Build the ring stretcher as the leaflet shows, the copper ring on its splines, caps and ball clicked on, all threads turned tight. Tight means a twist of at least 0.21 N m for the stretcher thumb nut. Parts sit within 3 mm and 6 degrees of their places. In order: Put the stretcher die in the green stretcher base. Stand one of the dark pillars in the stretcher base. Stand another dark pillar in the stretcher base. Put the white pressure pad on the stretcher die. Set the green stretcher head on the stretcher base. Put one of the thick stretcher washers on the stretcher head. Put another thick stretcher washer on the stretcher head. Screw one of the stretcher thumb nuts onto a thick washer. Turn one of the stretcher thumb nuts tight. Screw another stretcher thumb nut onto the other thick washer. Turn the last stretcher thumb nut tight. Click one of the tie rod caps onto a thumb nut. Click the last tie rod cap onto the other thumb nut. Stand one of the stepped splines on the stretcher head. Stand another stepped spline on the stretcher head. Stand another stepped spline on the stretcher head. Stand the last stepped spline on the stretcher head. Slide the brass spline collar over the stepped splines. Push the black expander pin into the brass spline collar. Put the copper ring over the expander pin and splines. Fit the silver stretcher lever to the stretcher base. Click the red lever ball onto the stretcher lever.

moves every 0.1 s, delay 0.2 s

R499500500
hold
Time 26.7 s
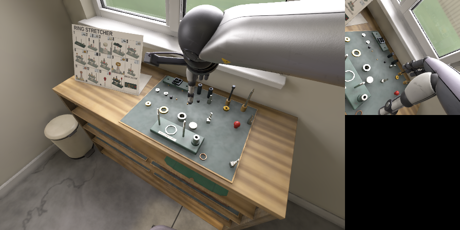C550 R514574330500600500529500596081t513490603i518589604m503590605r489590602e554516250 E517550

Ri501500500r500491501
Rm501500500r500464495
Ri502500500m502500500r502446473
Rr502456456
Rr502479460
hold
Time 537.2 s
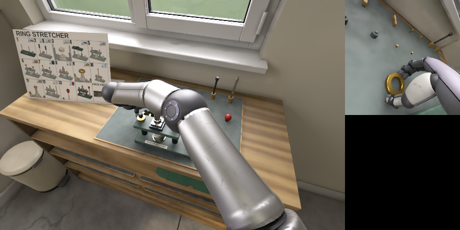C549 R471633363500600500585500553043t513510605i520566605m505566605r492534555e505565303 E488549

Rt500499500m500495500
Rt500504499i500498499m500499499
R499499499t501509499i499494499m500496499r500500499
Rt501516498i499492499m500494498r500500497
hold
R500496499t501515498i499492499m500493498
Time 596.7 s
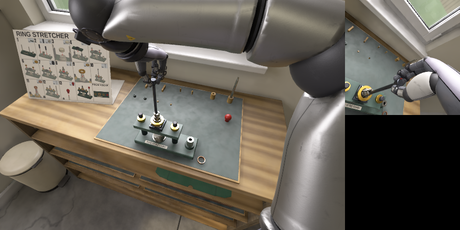C549 R487567333501600500562500579007t513529604i521549606m505550605r491536547e543526287 E488549

R499500498503500499500
hold
R499501499
R499504499
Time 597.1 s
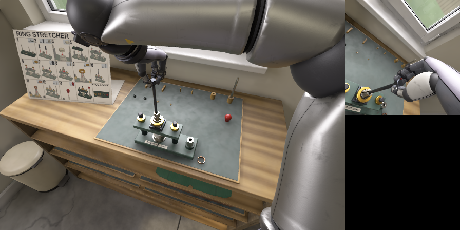C549 R487567332502600503562497579008t512529604i520549606m505549605r491536547e543526287 E488549

R499506499
hold
hold
hold
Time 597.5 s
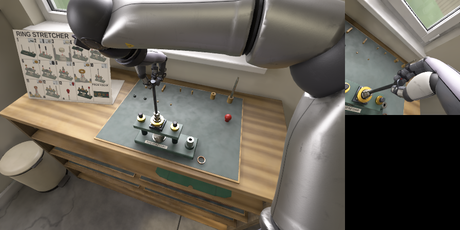C549 R486568332502600503562496579008t512529604i520549606m505549605r491536547e543526287 E488549

hold
R500509500
R500520500
R500533500499500500500
R499542500
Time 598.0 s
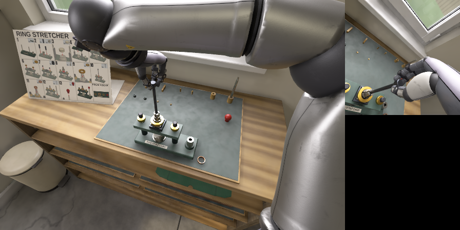C549 R486569332502600503562496579008t512529604i520549606m505549605r491536547e543526287 E488549

R499546500
R500547499
R500540499
R500531499
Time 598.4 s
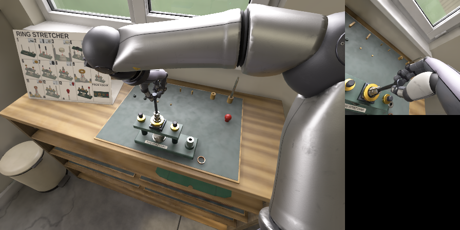C549 R486581333502600502562497579008t512529604i520549606m505549605r491536547e543529290 E488549

R499519499
hold
hold
hold
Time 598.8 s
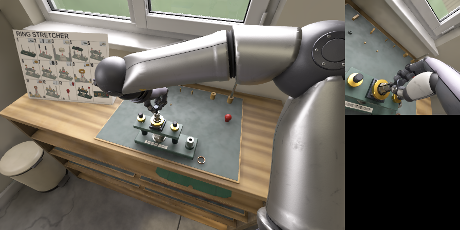C549 R487592333502600502562497579008t512529604i520549606m505549605r491536547e542531293 E488549

hold
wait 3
Rt500508498m500496498
hold
hold
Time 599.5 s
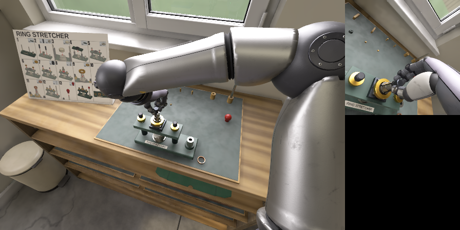C549 R487593333502600502562497579008t512529604i520549606m505549605r491536547e542532293 E488549

hold
Rt500505498i499496498m501498499
Rr500500501
Ri499496499m500498499
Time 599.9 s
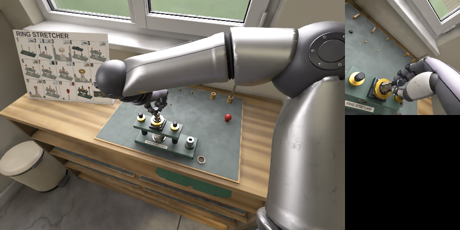C549 R487593333502600502562497579008t512529605i520548606m505549605r491536547e542532293 E488549

Rt500502500i500499500m500499500
R500499499500501500500t501500500i500501500m499500500r500500499
R500499499500502500500t500499500i500502500m500502500r500500499
R500499499500503500500t500497500i500503500m500503500
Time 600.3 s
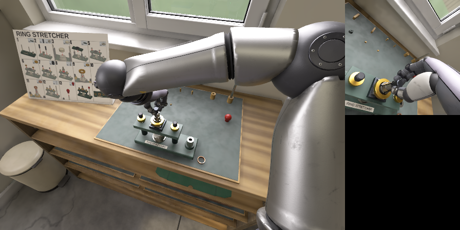C549 R487593333502600502562497579009t511528604i520548606m505550605r491536547e542532293 E488549

Rt500496500i500504500m500504500
R500500499500503500500t501490500i500511500m500510500r500499503
R505500496500503500500t501489500i500513500m500511500r500498505
R514501491500504500500i500510500m500509500r500498506
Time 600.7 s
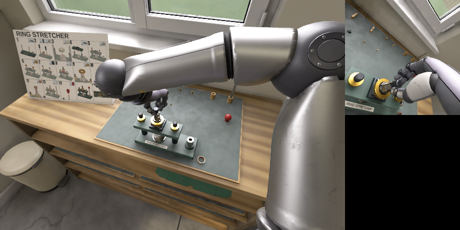C549 R487593332502600502564497577015t511525605i520552605m505553605r491536547e542532293 E488549

R526504485500507500500r500499505
R537508479500509500500r500500504
R546514474499511500500
R551521470499512501500
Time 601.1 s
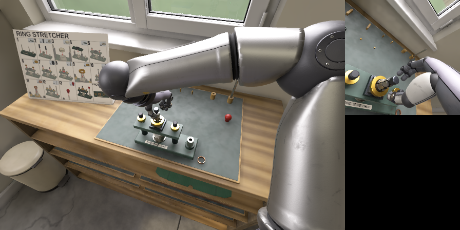C549 R490594330502600502567497574036t512515605i520564606m505563605r492534553e544531292 E488549

R553527469499513501500r500500501
R553533469499513501500
R549540472499512501500
R544547474499511500500
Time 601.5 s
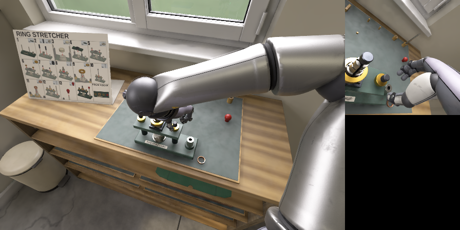C549 R505599322501600501576498565037t512514605i520564606m505564605r492534555e556532289 E488549

R535552479499508500500
R525553484499506500500
R515548489499504500500
R508539494e496518516
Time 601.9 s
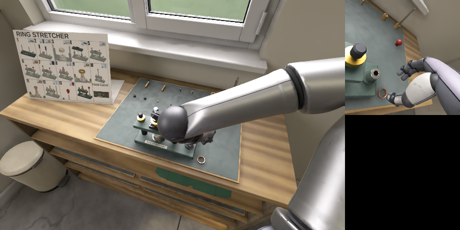C549 R520613314500600501583499556038t512514605i520564606m505564605r492534556e566537289 E488549

R503526497
R501514498
hold
hold
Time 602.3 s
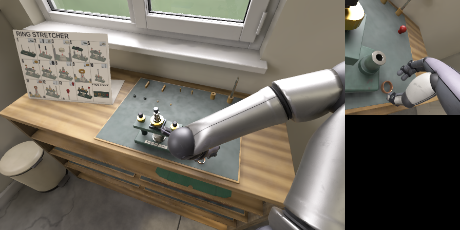C549 R524627311500600500585500553038t512514605i520564606m505564605r492534556e566542293 E488549

hold
R498505500
R498511500
R498515500
